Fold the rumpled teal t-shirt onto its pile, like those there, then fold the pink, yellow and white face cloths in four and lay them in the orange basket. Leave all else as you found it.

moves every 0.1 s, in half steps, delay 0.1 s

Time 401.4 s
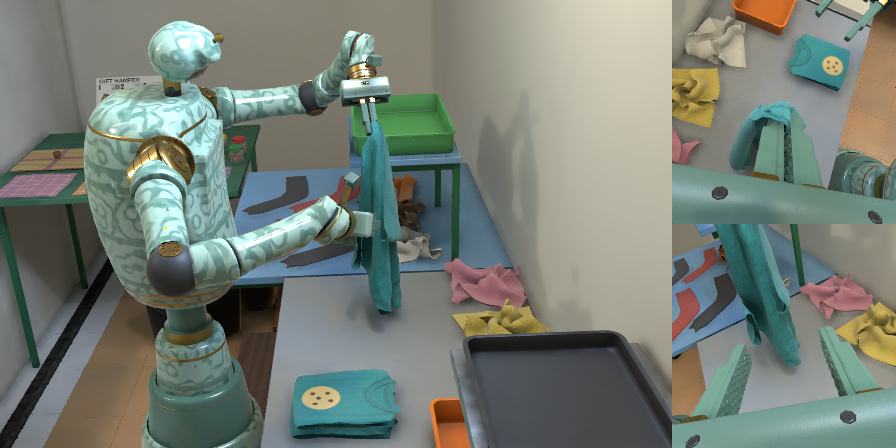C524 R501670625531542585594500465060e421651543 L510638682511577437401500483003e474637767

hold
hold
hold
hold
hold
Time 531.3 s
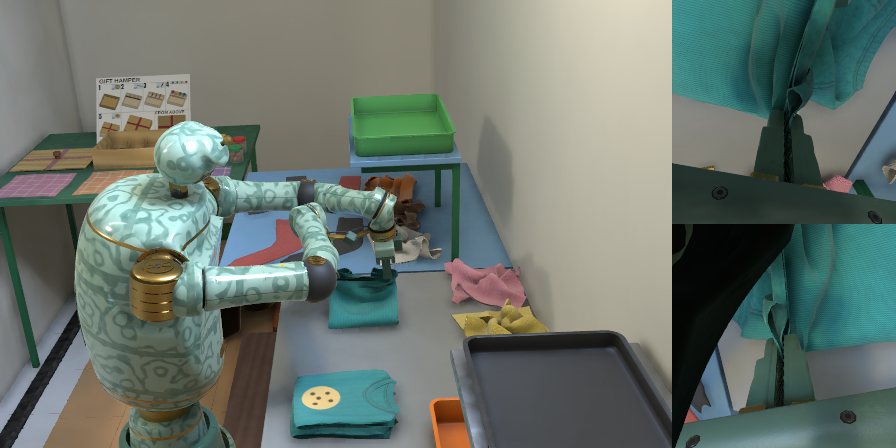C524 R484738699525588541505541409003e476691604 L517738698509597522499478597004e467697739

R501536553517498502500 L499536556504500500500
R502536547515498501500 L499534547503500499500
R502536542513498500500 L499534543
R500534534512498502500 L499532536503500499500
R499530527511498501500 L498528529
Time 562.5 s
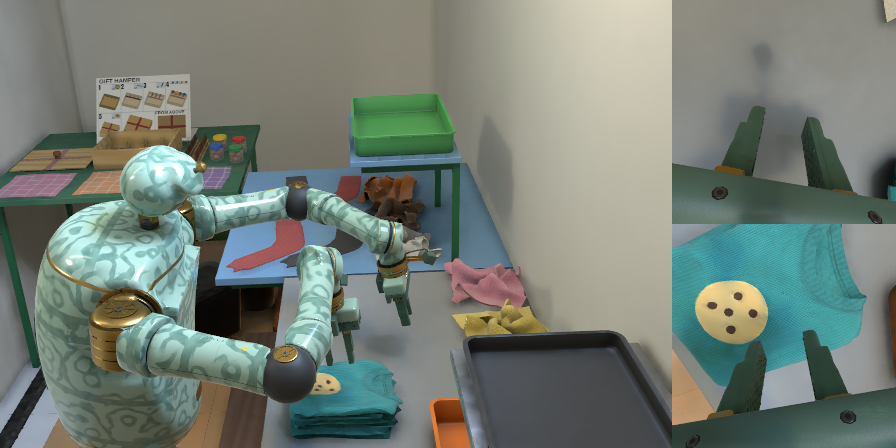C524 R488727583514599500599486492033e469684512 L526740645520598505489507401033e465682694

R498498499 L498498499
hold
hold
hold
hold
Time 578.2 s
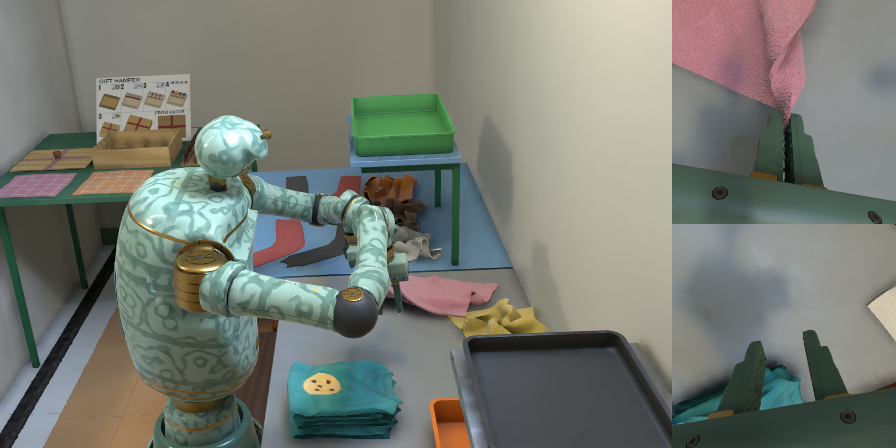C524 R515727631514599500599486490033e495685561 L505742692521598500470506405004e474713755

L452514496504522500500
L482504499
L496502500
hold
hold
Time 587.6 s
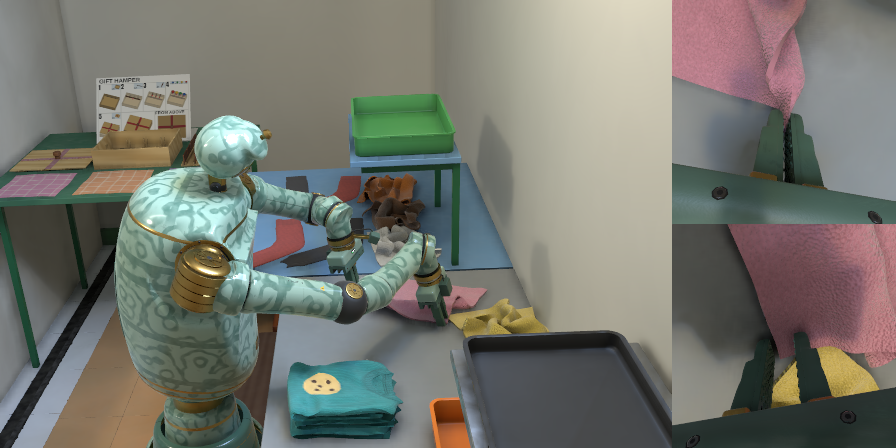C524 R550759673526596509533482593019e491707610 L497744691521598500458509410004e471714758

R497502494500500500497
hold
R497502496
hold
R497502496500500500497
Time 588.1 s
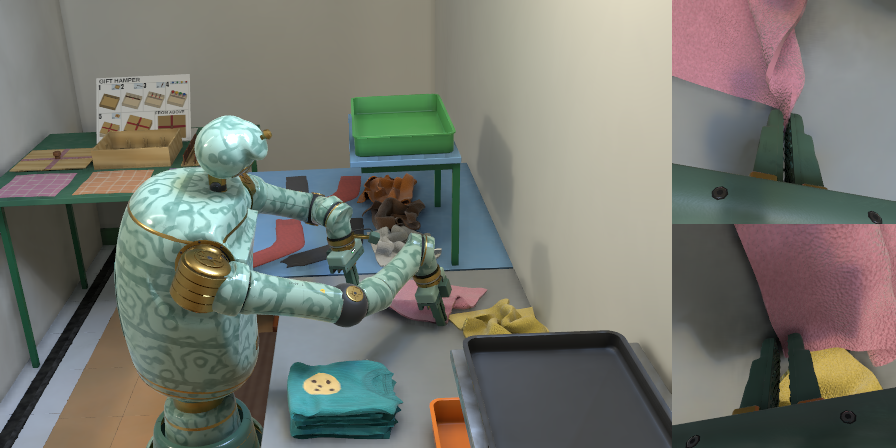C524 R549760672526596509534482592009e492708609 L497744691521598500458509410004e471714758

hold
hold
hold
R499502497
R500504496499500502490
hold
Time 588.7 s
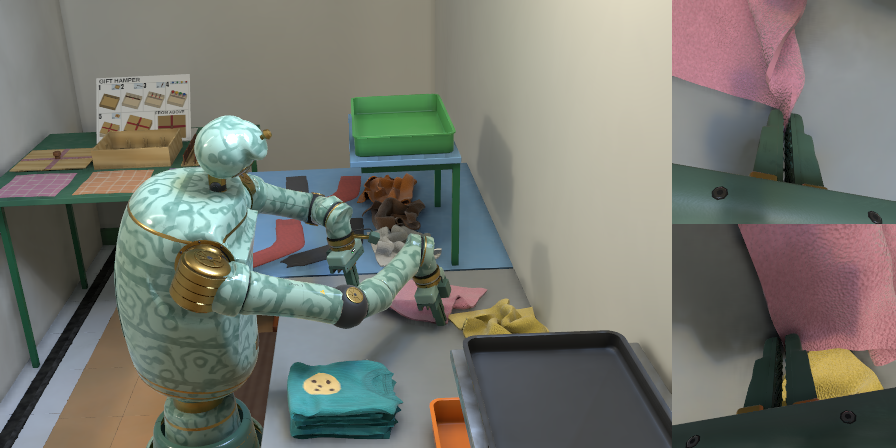C524 R549759672526596510534481592004e492708608 L497744691521598500458509410004e471714758

hold
hold
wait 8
R498486495499504502500 L500496500502502501500
R495468493501506503500 L498494499502504501500
R491458488503506504500 L497492501500506500500
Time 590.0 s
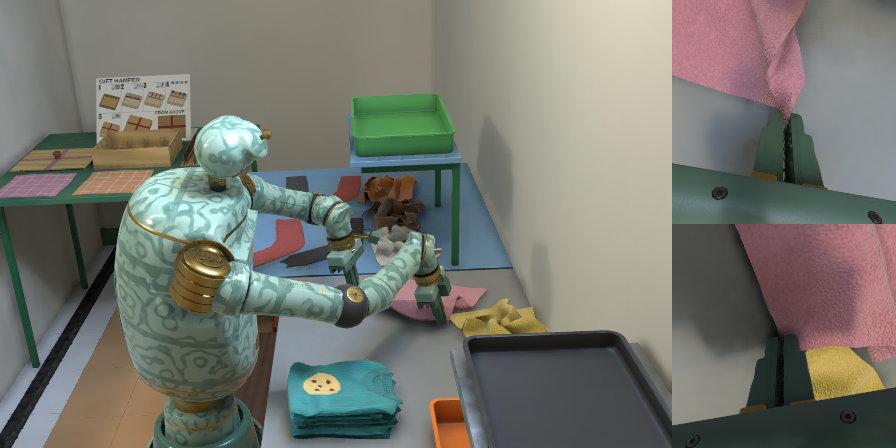C524 R549757671526596510535481592003e492708608 L497744691521598500458509410004e471713758

R487456486504508502500 L496490503500508500500
R484456480506516501500 L495490502502510501500
R480458473508522502500 L494490503504514502500
R476460464510526503500 L493488505505516503500
R471460457511528501500 L493486508504518505500
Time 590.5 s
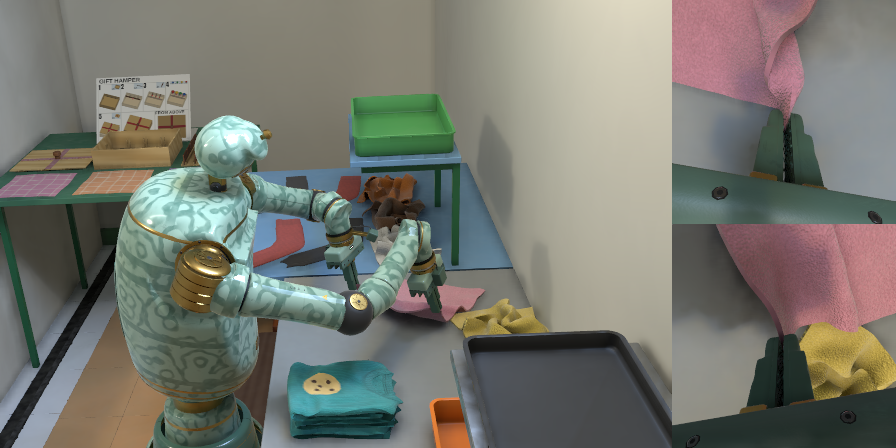C524 R545746666526596512547477585003e494707600 L496742692520598500449510414004e472712759

R465460447511528501500 L493484508503518504500
R464464444510524503500 L492484507503516504500
R476478464505516503500 L494490503502510501500
R491492488
R498498499
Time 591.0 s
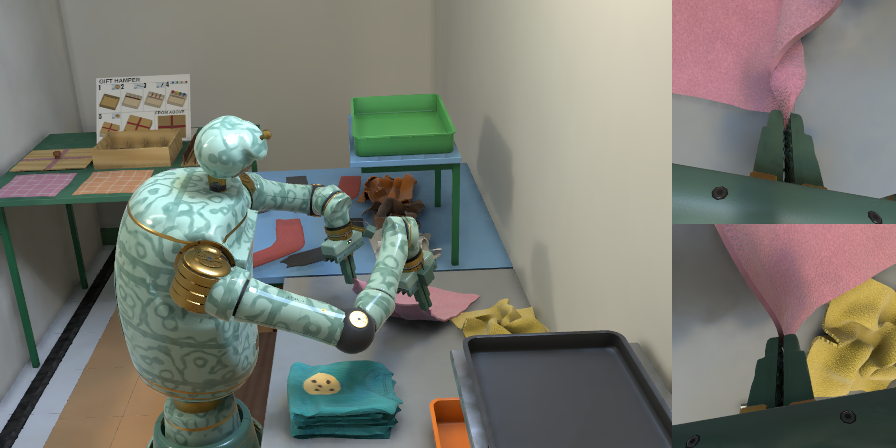C524 R538739655528595514563471572003e495708584 L494738693517598500439511422004e472708760

hold
hold
hold
R499498502
hold
hold
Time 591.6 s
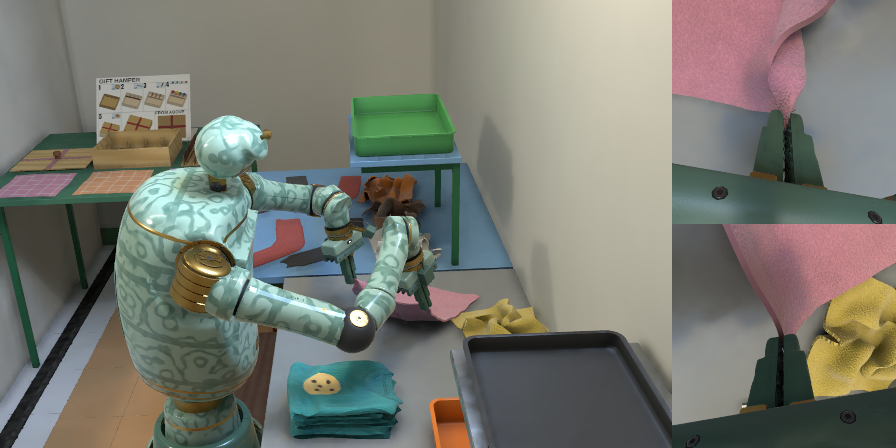C524 R538738655527595513563472572003e495708584 L494739694517598500439511421004e472708760

hold
B496499500
B484496500
B469492500
R492492498 B461489501
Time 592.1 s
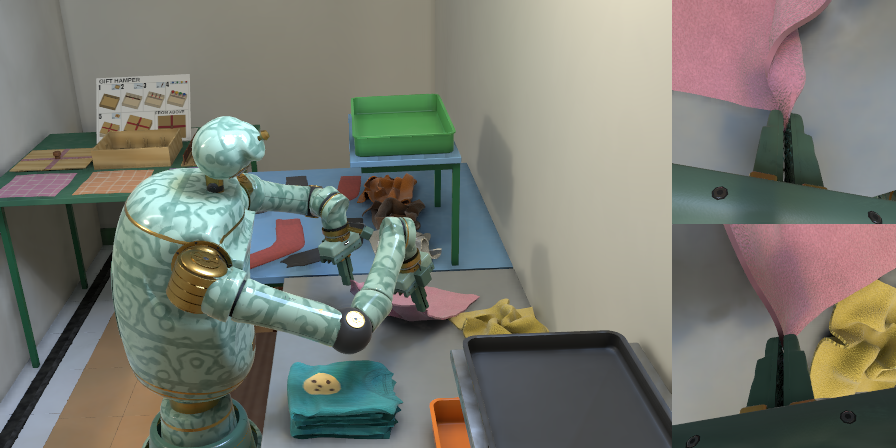C524 R534739654527595513563472572003e492708584 L490739693517599499439510421004e469708759

L494496499 B463489501
B474492500
B488496500
hold
hold
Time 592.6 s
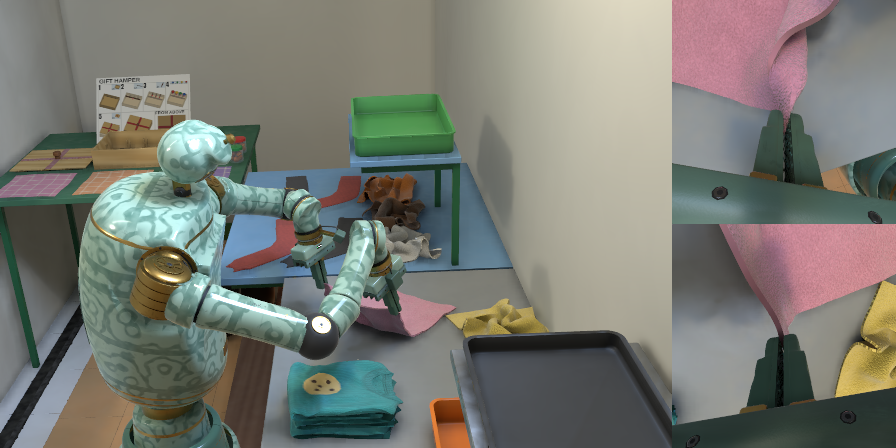C524 R520738650528595514563471572003e477708579 L476738689518598500439511421004e454708755

hold
hold
hold
hold
hold
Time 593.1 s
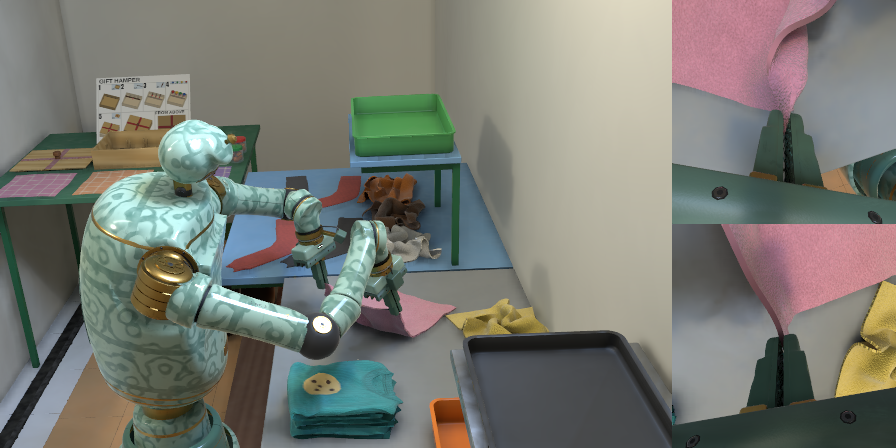C524 R520738650527595514563472572003e477708579 L476739689517598500439511421004e454708755

hold
R487492477502512501500 L507492499501508498500
R477488455502522501500 L517486498504518497500
R470488447504526500500 L518484496505522498500
R468490451504528502500 L517488498505520498500
R465490456503528504500 L514490499504520497500e507488499
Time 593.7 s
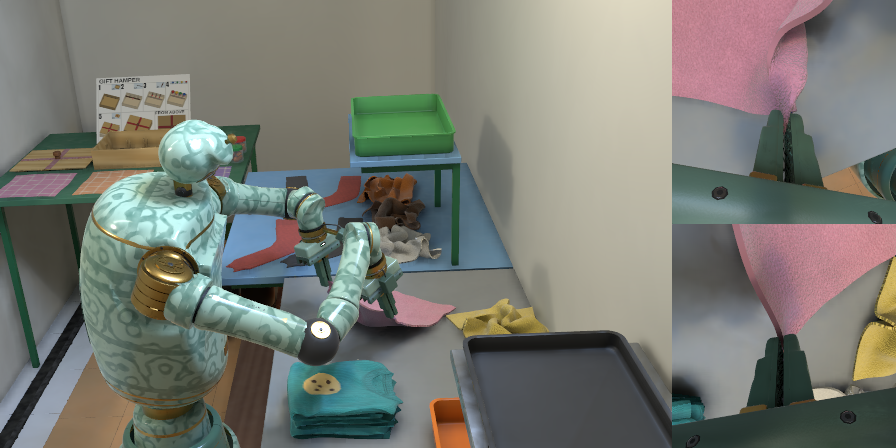C524 R516736643530595512571470563003e476707572 L479736688518598500432513428004e455707754

R463492459501528503500 L511492497504520497500
R460496465502528501500 L506494497505520496500
R459498471504526502500 L504496497504520497500
R454498475503526504500 L501498498504516497500
R451502478503526504500 L497502496503514499500
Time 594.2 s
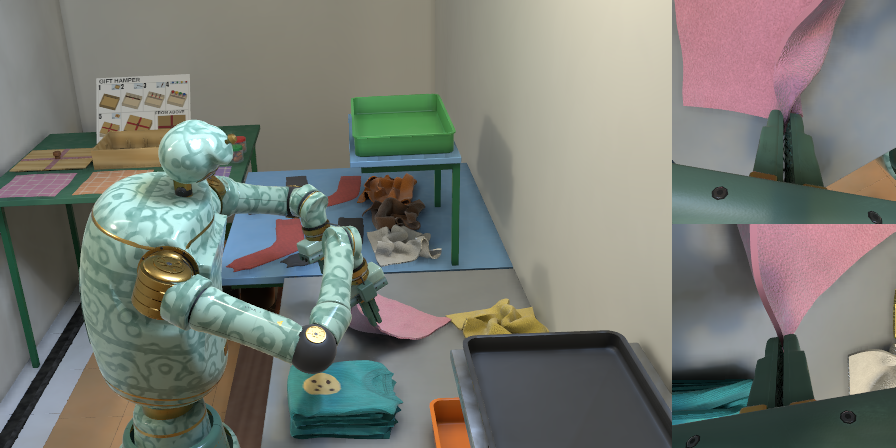C524 R505735632531595507586469541002e475702559 L482735688521598500419517443004e457706753

R447504480503524504500 L493504496503512499500
R441506484502522505500e499484486 L491506495503512499500
R440508485502524505500e501484489 L490508497503512499500e499498502
R439510487502524505500e502482492 L488510498502512501500e498496504
R441512491502524505500 L488510498502512501500
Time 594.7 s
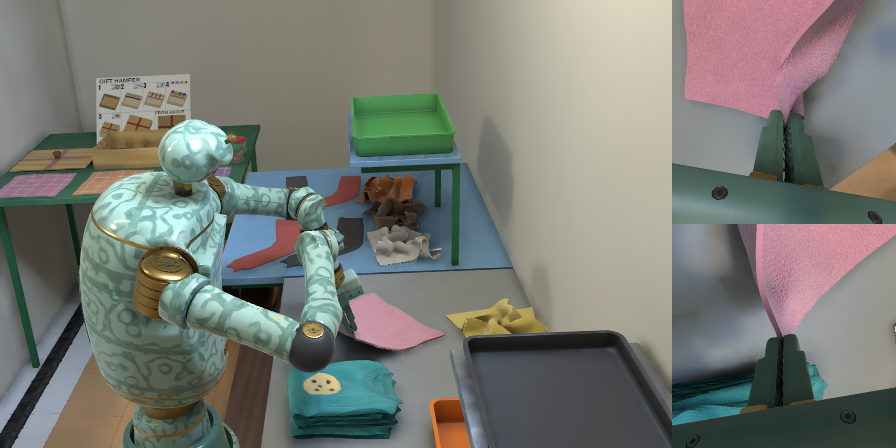C524 R490737628530596503593471520002e475698555 L480737687521598500414519453004e457707753

R444514494502524505500 L487512500502512501500
R446518498502518508500 L483518502503512504500
R449520502502514513500 L480522503503512506500
R451526505503512515500 L477528505502512508500
R457530508501510514500 L476528507502512508500
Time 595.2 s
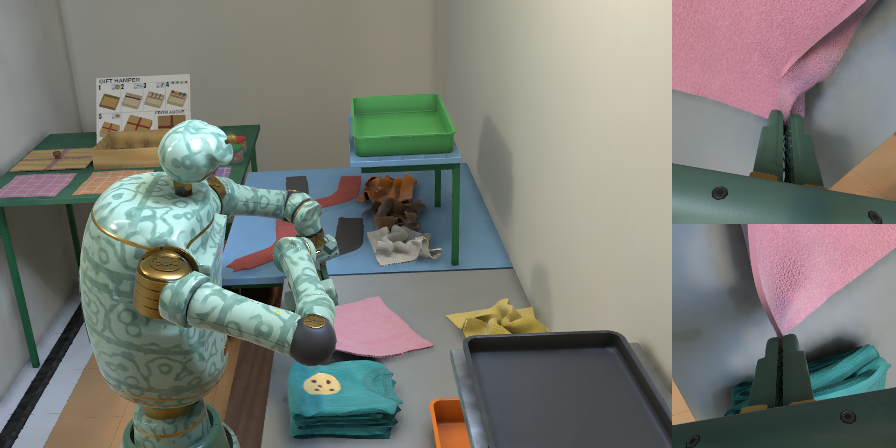C524 R476741627523597500597477503002e476696556 L476741687518598500409516462004e453711754

R474520506501506510500e498520508 L484518505502508505500
R490506501 L493506501
R498500499
hold
hold
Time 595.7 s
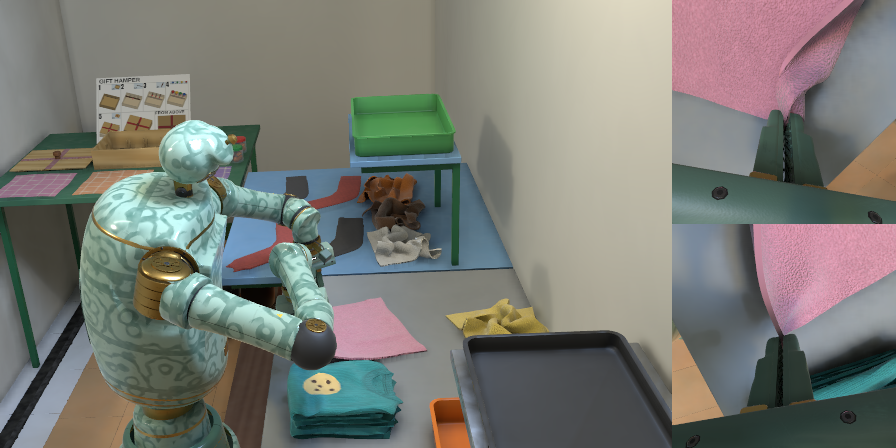C524 R472745628517599500599483499002e476699557 L473745688514599500407514467004e452712755

hold
hold
hold
R521482500499496502500 L501484503500498504500
R543464501499490502500 L503468504499496506500
R555460503498488504500 L506464506499494506500
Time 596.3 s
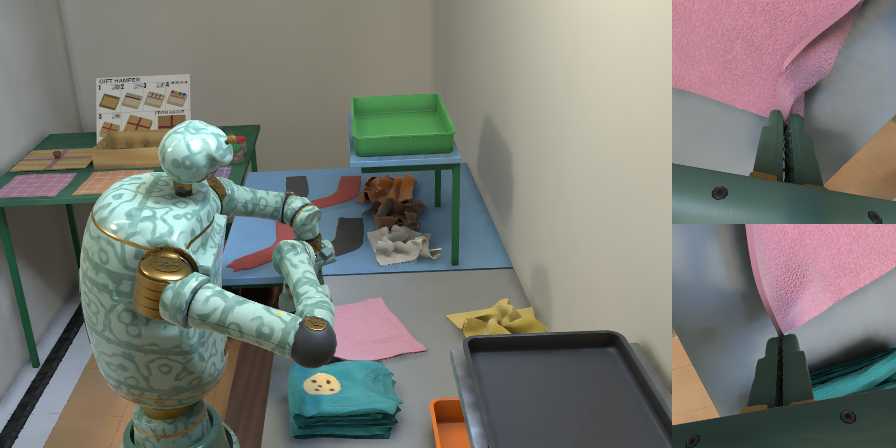C524 R475742628516599500599484502002e476698557 L474743688513599500407512465004e453711755

R557464504498488504500 L509468505499494506500
R559468505499488502500e502492508 L512470507501494507500
R562472507499488502500e504498514 L514472508500494509500
R565476510500486504500e507500520 L520474509499492511500
R568480514499484506500e510500528 L526478510498492512500
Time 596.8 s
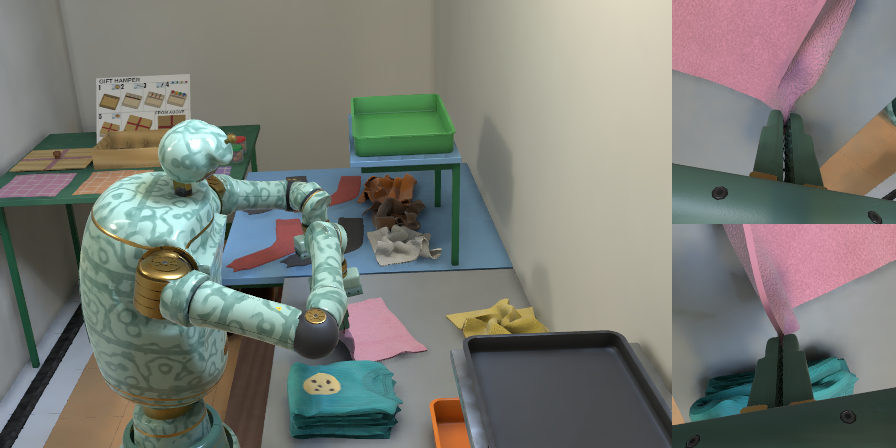C524 R491734629513599500598487514002e477694558 L477735690506600500409506460004e456702756

R570484518498484508500e509500537 L533482511500492513500
R568490521498484508500e510502544 L539486512500492513500e512474495
R565502522500488504500e507512545 L542500514499492515500
R564516521501490503500e505522546 L548516517497494514500
R560530519500492500500e499530547 L551532519497496514500
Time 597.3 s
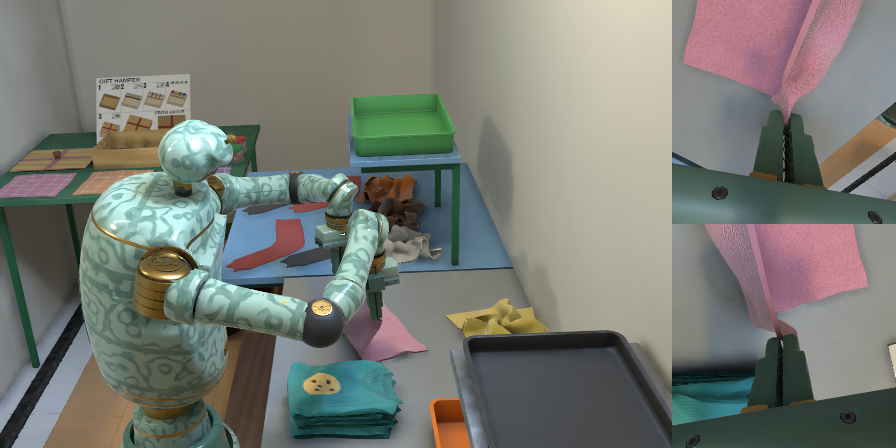C524 R509732634505600500596495527002e480694568 L487732693493600499412493453004e459697755

R556540519500492500500 L553540520497498514500
R549544518500492500500 L547542519494496515500
R544544515500494500500 L543542517495496513500
R538538514500496500500 L537538516497498510500
R534534512 L532532513498500508500
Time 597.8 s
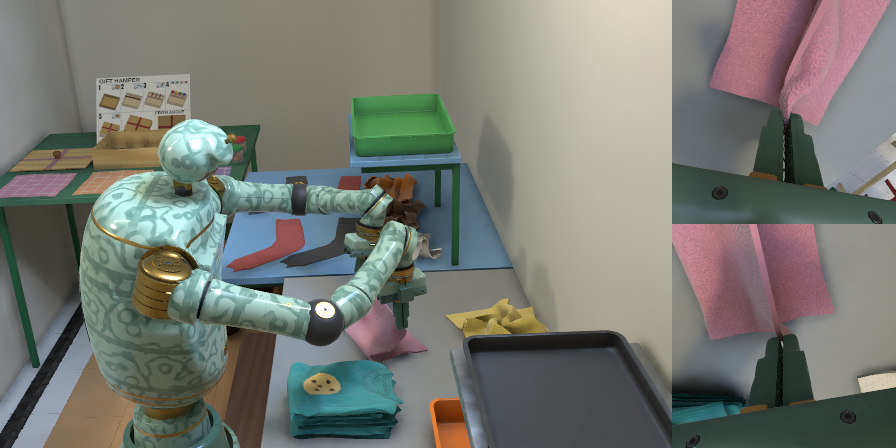C524 R523743639502600500594498533002e479701581 L500743698479598495415479451004e461703750

R531532510 L528530511499500506500
R529530509 L526528510499500506500
R526528510498500499500 L524526511497500505500
R525528509 L520526509497500505500
R519526506 L516524509499500506500
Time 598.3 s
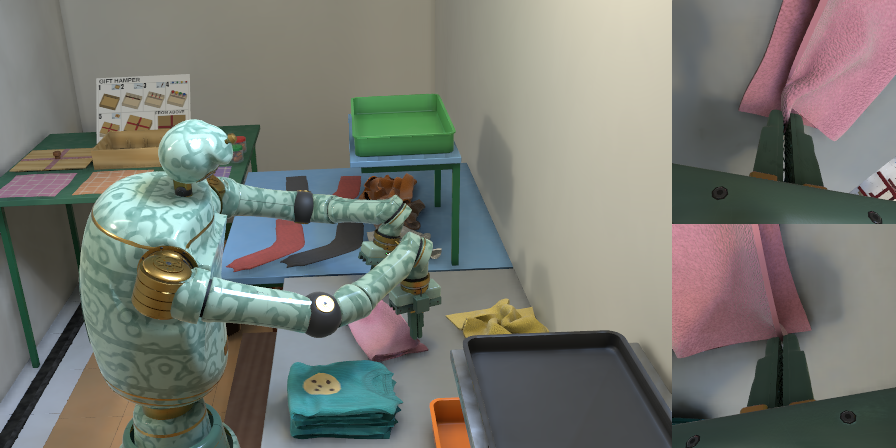C524 R532752642501600500594499534002e478702593 L508751701472596492417472452004e464707744

R514524503501500498500 L513520505499500506500
R508514502 L507512504
hold
hold
R498500499
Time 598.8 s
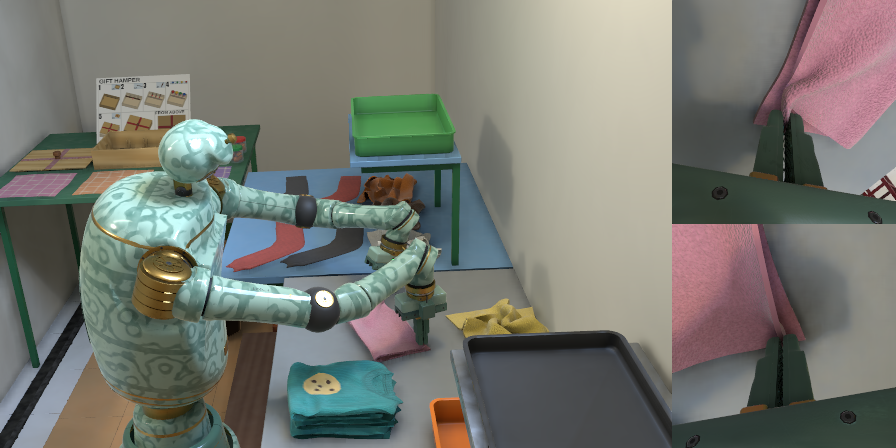C524 R534755643502600500594498534002e478702596 L510754702469595492418469452004e465709741

hold
hold
L497498501
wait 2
R508506502 L502506505
R518512505499500497512 L504514509500500500510
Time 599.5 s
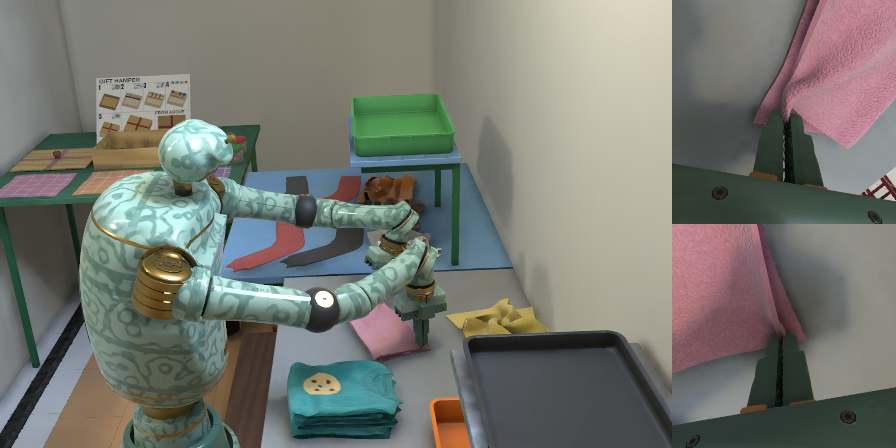C524 R534756643502600500594498534002e477703596 L510754702469595492418469452004e465709742

R517510507499500493500 L507512508
R513502505500500491525 L509502505500500500513
R510496503500500491500 L510494503
R508492502499500493500 L508492502
R506486501499500493500 L510488503501494494500
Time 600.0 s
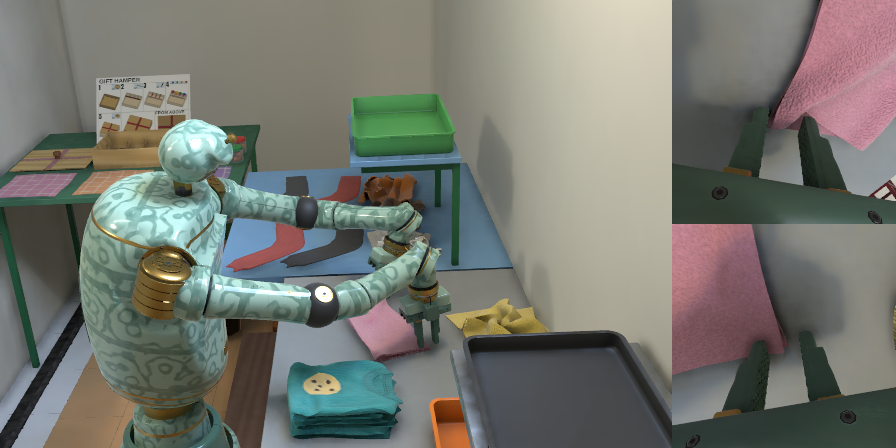C524 R538757644507600500594493533027e477701599 L513756704469595492418469452027e465709740

R506476501499500493504 L511480504503490490504
R504468500499500493500 L511472506504488489500
R503462499501500494500 L509468505502486488500
R496464495502508496500 L504470502504480489500
R490468492503514499500 L498476499506472489500
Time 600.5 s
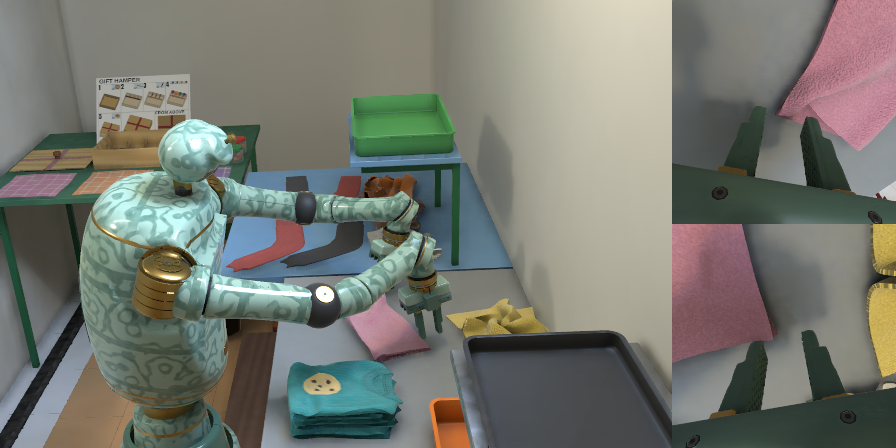C524 R539750644513599500594487533031e478700596 L515750705479597491421478443031e465707743

R485470485503518499500 L494480499505468491500
R478470477503518499500 L490480497505468491500
R472470469502518501500 L484480496505468491500
R466472463502518501500 L480480496504468493500
R459472457502520501500 L475482496504468493500
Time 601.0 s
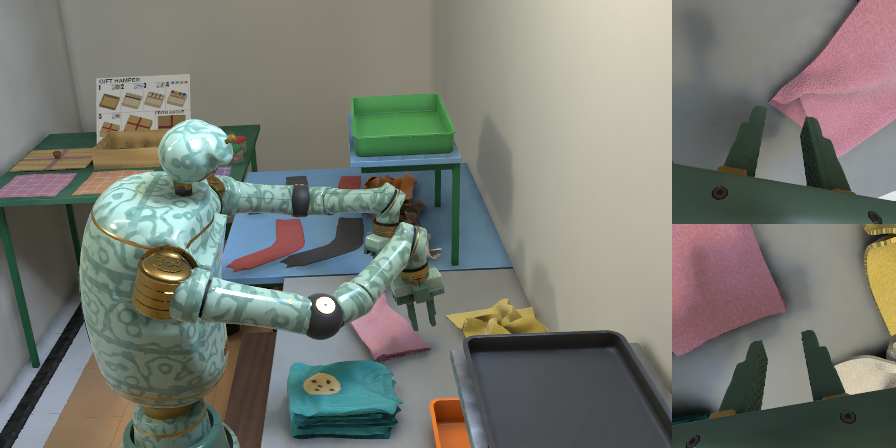C524 R534742638515599500598485517031e479701587 L513744704491599492440488421031e461704749

R454472450504520502500 L470484493505468491500e482496524
R450472445503518504500 L465488492505468491500
R449476447503516504500 L465490492504470493500
R466484466501510503500 L477492496502480496500
L489498499
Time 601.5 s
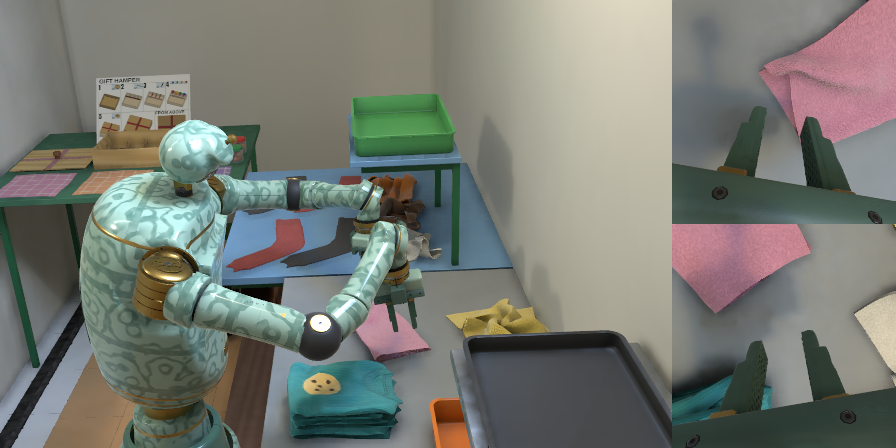C524 R522735625515599500599485500031e478700565 L504741703501600495465495406031e456701757

R498500499
L500500500
hold
hold
L500498500
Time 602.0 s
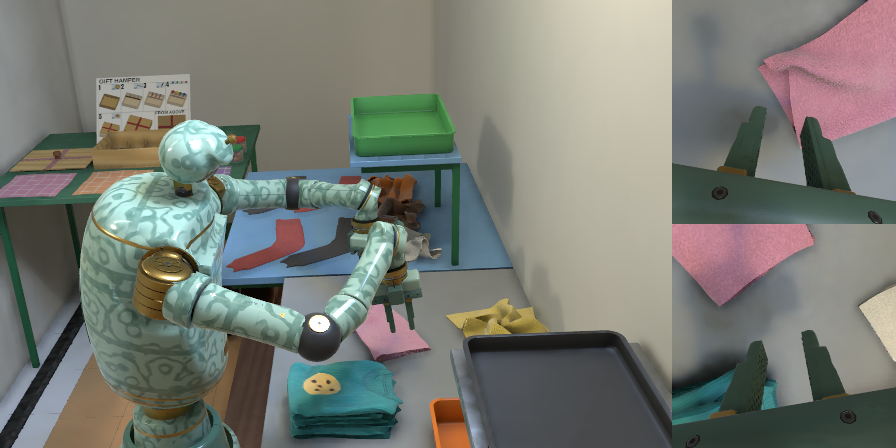C524 R522735625514599500599486500031e478700565 L504741703500600495465495406031e456701757

R497498501
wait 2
R498500499
hold
L496504495500492500503
L490512490497478501500
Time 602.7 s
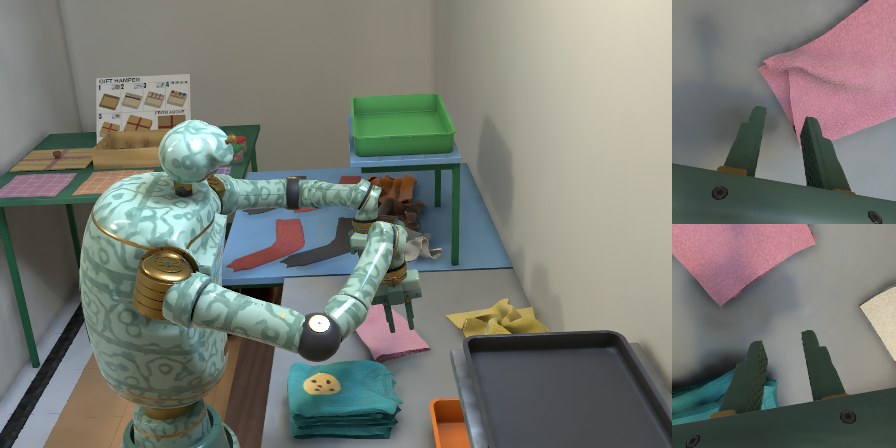C524 R521735625514599500599486500031e478700565 L504741703500600494465495406031e456701757

L484520487495468502500
L483522489495464502500
L485522490495462502504
L488522489493462501500
L490522492493464501500
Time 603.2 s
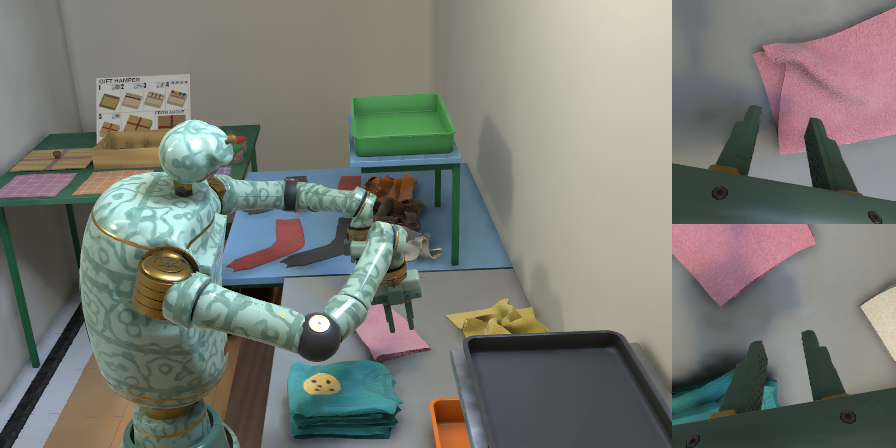C524 R521735625514599500599486500031e478700565 L501747699501600490496490401038e453703758

L494522494495464502500
L496522495495472502500
L496522498497486501500e489520499
L497524501500496500503
L500524500500500500500
